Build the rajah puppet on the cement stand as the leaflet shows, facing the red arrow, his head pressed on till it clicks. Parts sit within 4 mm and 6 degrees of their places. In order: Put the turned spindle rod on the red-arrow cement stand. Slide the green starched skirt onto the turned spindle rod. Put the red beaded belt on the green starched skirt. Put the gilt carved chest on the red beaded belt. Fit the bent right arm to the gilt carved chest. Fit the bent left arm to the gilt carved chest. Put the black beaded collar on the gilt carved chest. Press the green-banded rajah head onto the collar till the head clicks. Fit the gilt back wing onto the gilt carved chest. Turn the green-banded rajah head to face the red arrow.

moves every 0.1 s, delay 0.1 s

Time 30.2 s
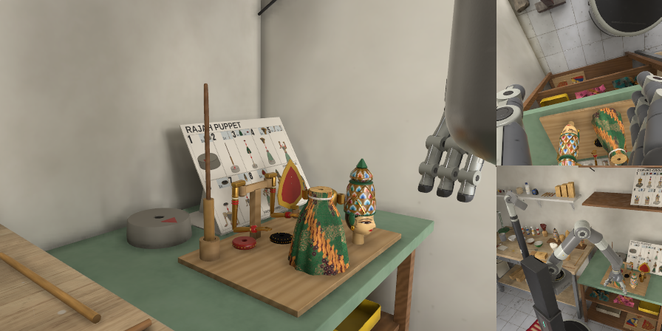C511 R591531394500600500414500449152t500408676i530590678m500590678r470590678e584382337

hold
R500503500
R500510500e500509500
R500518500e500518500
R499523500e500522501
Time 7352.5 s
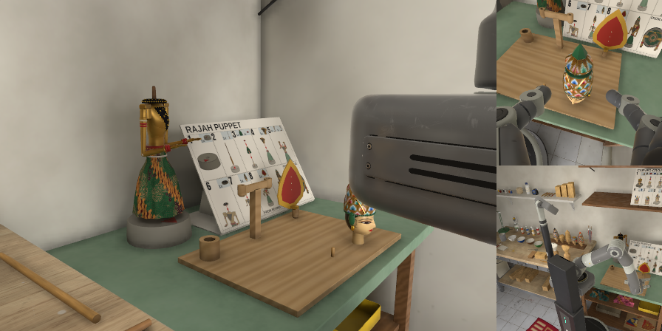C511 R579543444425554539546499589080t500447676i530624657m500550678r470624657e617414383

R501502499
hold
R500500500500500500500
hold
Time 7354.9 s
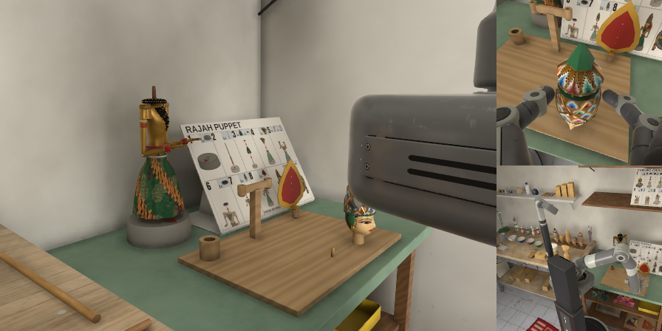C511 R565554451425553539546500589067t500453676i530624657m500543678r470624657e615424393

Rt500505500m500495500
Rt500505500m500495500
Rt500505500m500495500
Rt500505500m500495500
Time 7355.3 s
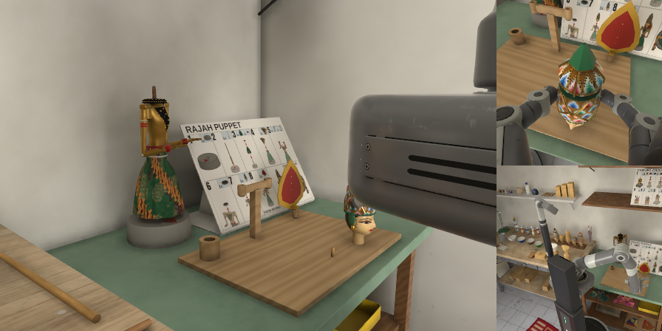C511 R565554451425553539546500589058t500458676i530624657m500539678r470624657e615424393

Rt500504499m500494499
Rt500512497i500494505m500481495r500495504
Rt500519495i500493506m500469490r500493506
Rt500521494i500492506m500467489r500492506
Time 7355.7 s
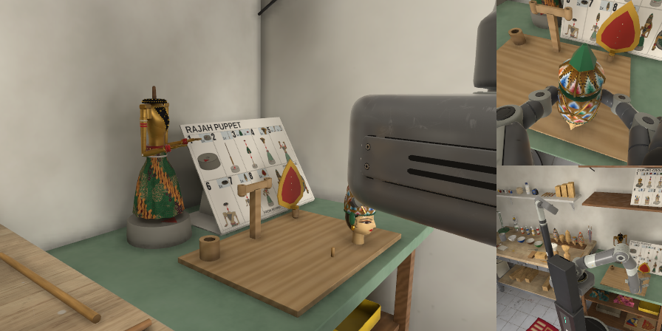C511 R565554451425553539546500589054t500460676i530622659m500537678r470622659e615424393

Rt500522494i500492506m500466489r500492506
Ri500492506r500492506
Ri500492505r500492505
Ri500492505r500492505
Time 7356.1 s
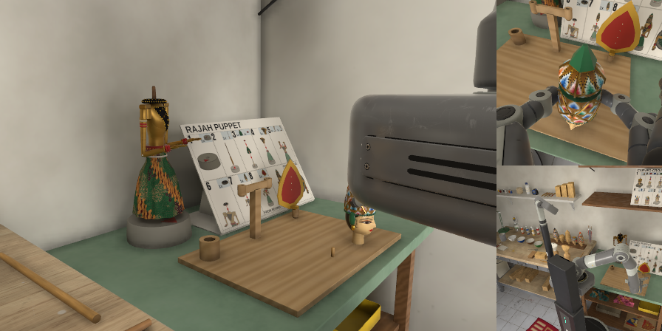C511 R565554451425553539546500589052t500461675i530612667m500536678r470612666e615424393

Ri500492505r500492505
R500499500i500492505r500492505
R500498500i500492505r500492505
R500495500i500492504r500491504
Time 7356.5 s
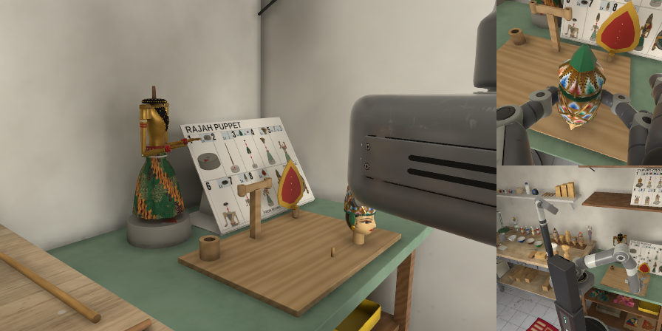C511 R565554451425553539546500589052t500461675i530603673m500536678r470603672e615424393

R500488500
R499482499
R495477499500499500500i500498501r500499501
R490474500500498500500
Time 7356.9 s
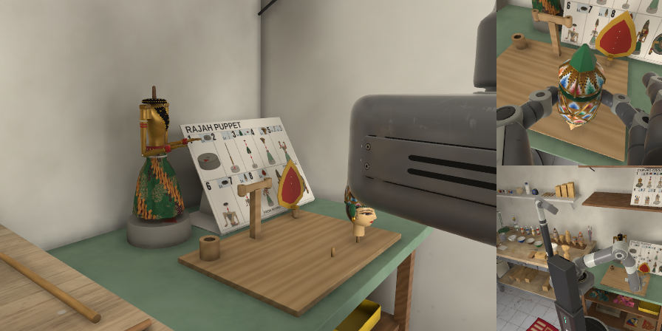C511 R564548451425553539546500589052t500461675i530596676m500536678r470595676e613420391

R479471501500496500500
R470469502500495500500
R463468502500494500500
R461469502500494500500
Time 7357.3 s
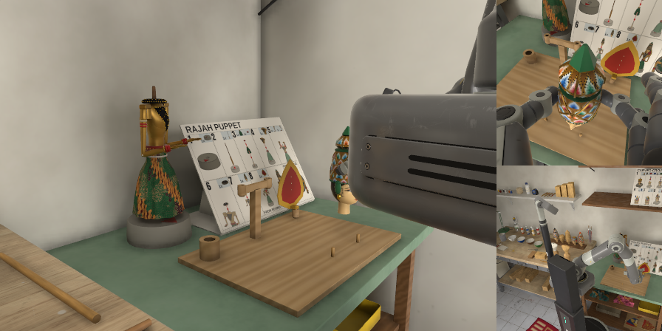C511 R554535452423554535541500591052t500461675i530595676m500536678r470595676e605410387

R460469502500494501500
R460469502500494501500
R460469502500494500500
R459469501501493500500
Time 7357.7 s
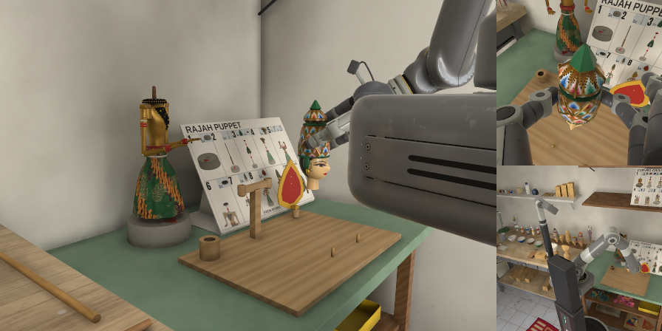C511 R536521453420553527532500595052t500461675i530595676m500536678r470595676e593401384

R460470501501493501500
R460470502500494501500
R460471503500494500500
R460471502500494500500
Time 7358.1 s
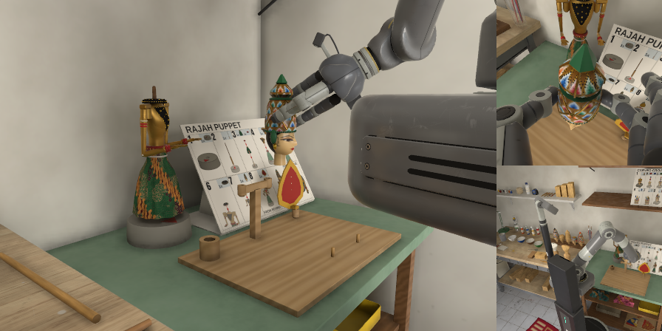C511 R518508454418553519523500597052t500461675i530595676m500536678r470595676e583394380

R460472501500494501500
R460472502501494501500
R460472503500494500500
R459472502500494500500
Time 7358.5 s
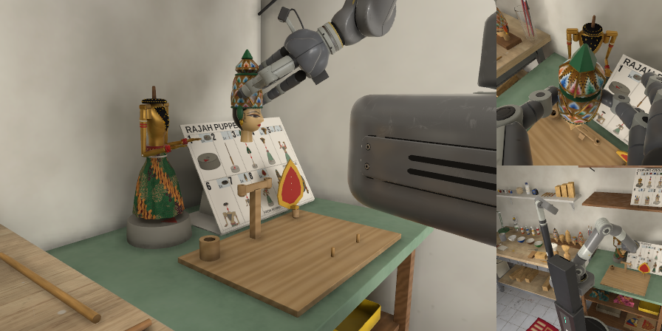C511 R497494455416553510512500599052t500461675i530595676m500536678r470595676e573391377

R457472501501494501500
R457472501500494501500
R457472502500494500500
R456472503500494500500
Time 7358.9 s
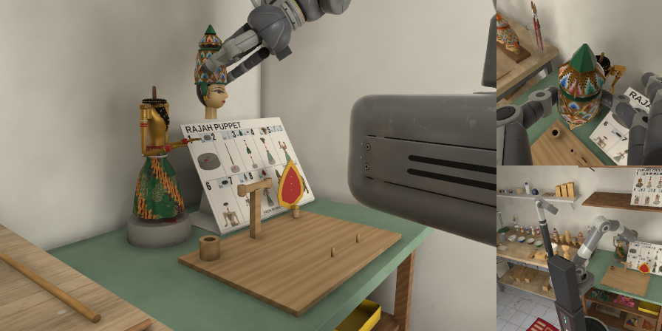C511 R480483455415553503504500600052t500461675i530595676m500536678r470595676e568390377

R456473502500494501500
R456473502501494501500
R458475502501494500500
R461477502500494500500
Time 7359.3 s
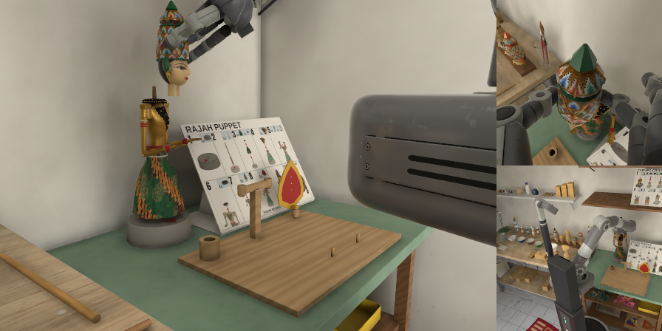C511 R458470457416553494492500600052t500461675i530595676m500536678r470595676e558393381

R471483501500496501500
R483489501500498501500
R493494500
hold
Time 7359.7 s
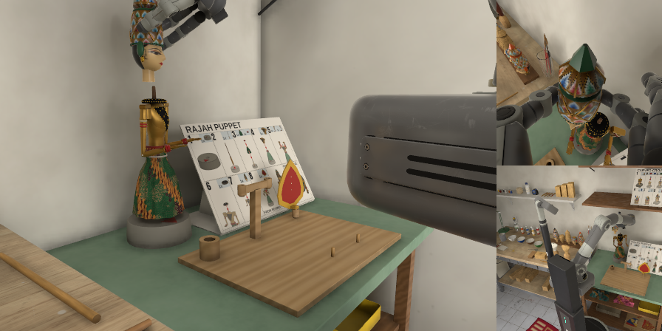C511 R450465457416553490488500599052t500461675i530595676m500536678r470595676e554395383

hold
R501500501
R500500508
R499500516
